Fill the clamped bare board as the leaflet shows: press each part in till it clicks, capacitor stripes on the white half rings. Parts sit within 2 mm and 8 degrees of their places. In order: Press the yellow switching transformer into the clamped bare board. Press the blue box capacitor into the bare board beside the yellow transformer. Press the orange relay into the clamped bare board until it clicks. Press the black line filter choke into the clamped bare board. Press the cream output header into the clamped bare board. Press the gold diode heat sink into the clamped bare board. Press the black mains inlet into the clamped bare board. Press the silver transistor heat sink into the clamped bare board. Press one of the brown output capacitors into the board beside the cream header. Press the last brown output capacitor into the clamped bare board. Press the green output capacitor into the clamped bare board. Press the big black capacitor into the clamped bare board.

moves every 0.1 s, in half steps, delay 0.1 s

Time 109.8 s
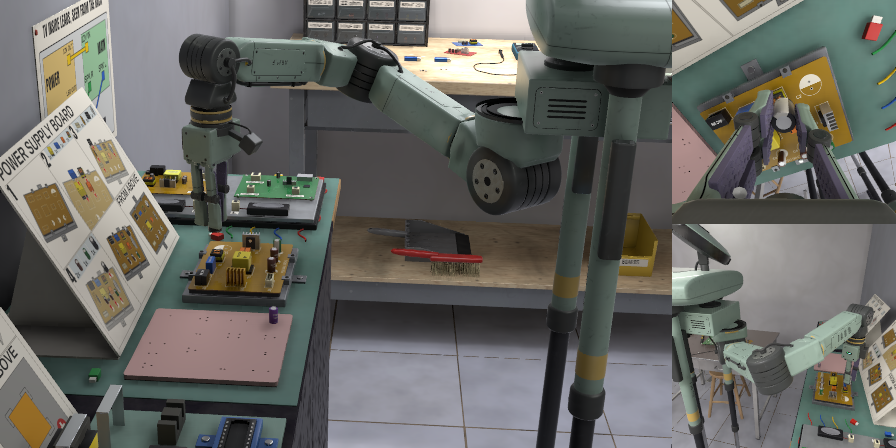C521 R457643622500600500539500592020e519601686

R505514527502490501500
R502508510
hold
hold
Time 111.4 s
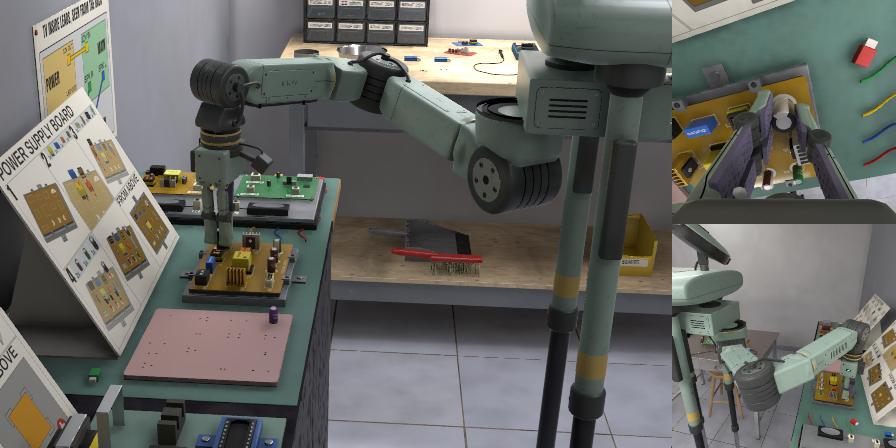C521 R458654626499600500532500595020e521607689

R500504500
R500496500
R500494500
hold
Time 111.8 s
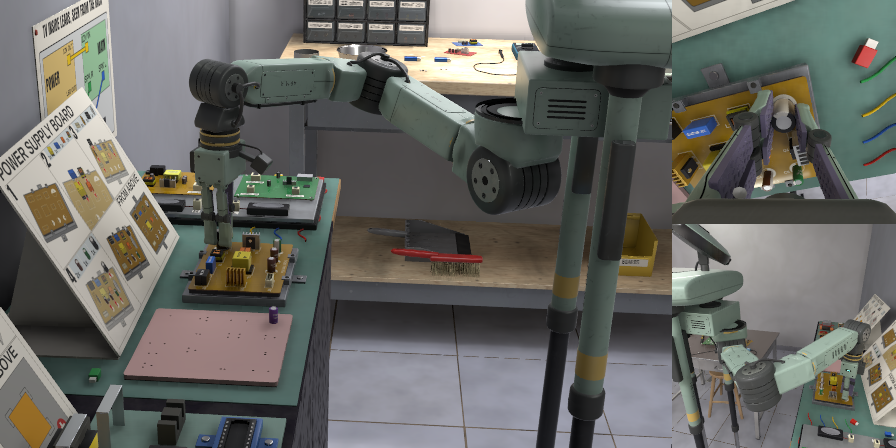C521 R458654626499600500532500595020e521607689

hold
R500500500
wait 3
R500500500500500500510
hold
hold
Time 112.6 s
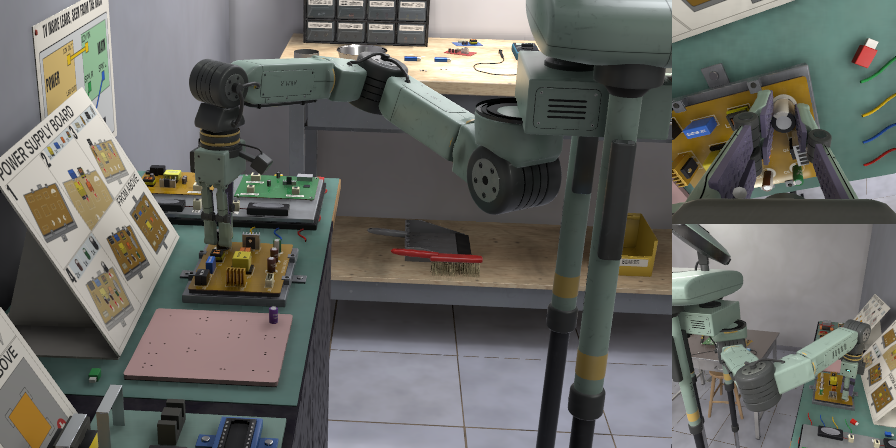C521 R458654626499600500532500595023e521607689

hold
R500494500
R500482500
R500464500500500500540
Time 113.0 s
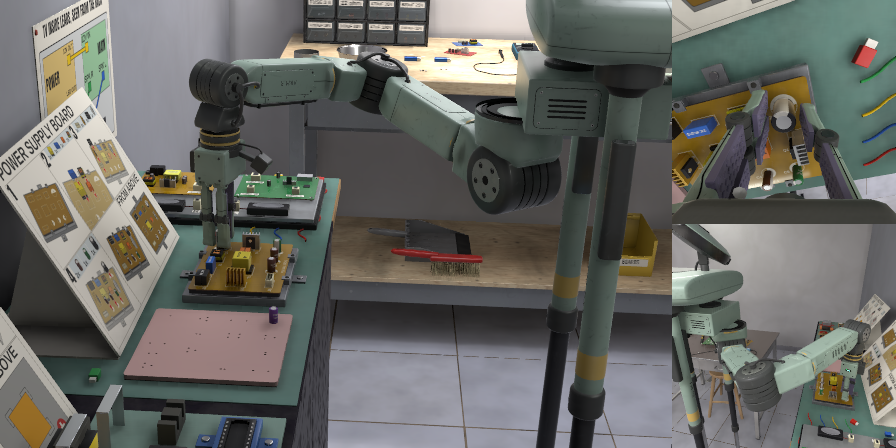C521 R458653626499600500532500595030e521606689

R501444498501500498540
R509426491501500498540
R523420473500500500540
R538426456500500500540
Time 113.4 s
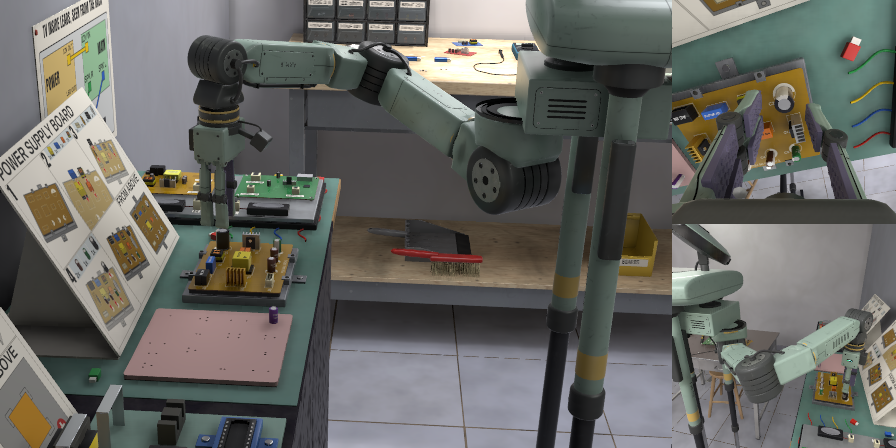C521 R459640625500600501532499595049e521598687

R550436444500500500540
R553448438500500500540
R550462444500500500538
R541474455
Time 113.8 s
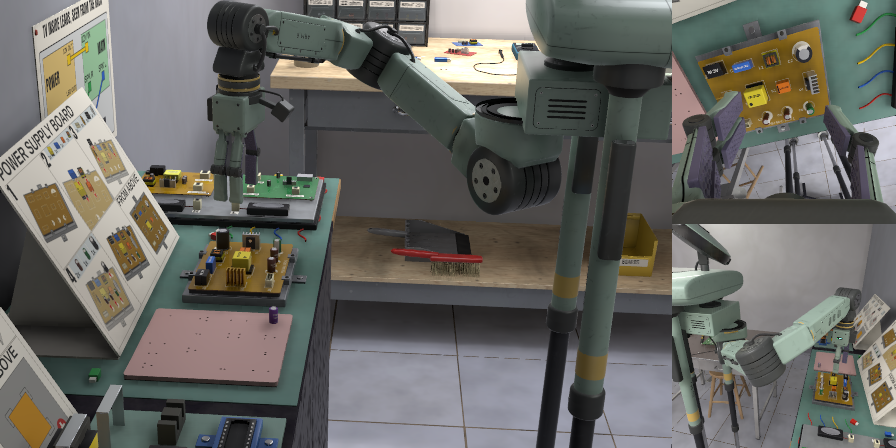C521 R469627613499600501532500595085e521591683

R528484469
R515490483499500497500
R505496494
hold
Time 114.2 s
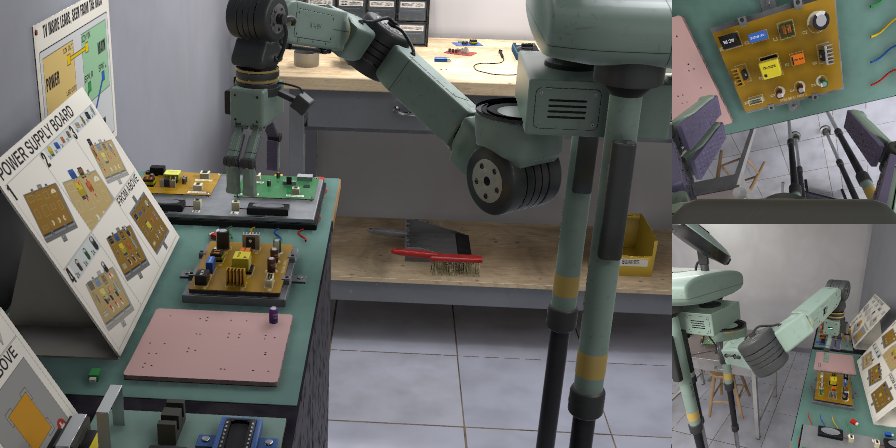C521 R474624608500600501532499595109e520588681

hold
hold
hold
hold
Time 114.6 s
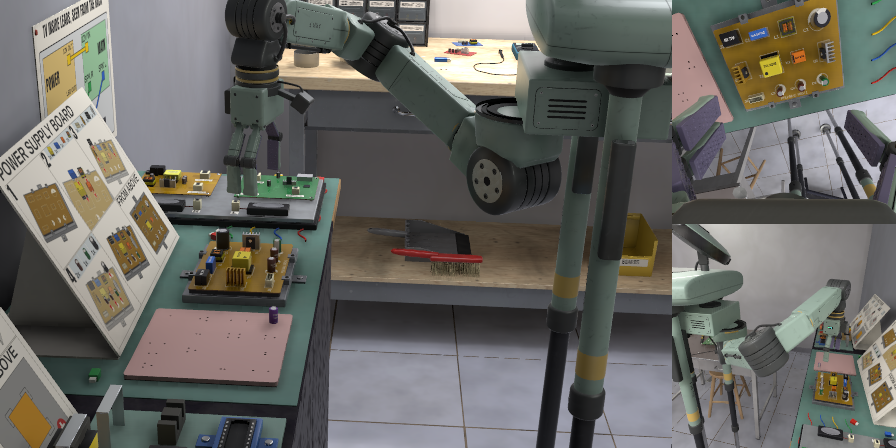C521 R474624608500600501532499595109e520589681

hold
hold
hold
hold
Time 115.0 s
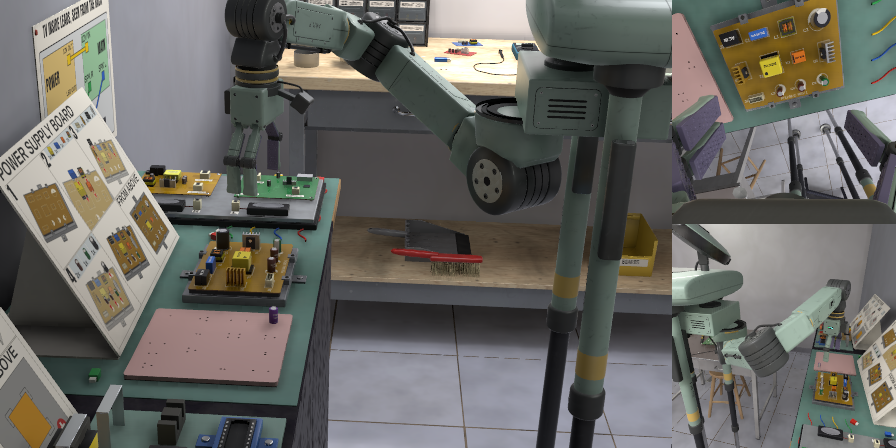C521 R474624608500600500532500595109e520589681

done
